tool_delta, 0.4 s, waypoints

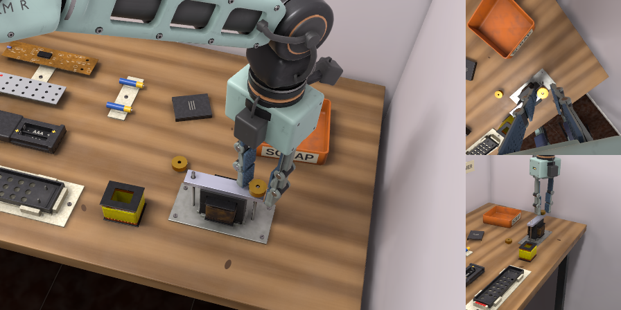R 72 625 437, 0 100 -1, 77 0 -64, 36. Camera 727, 4 79 61, 100 -6 0

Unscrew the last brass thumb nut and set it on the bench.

R499499501500500500500
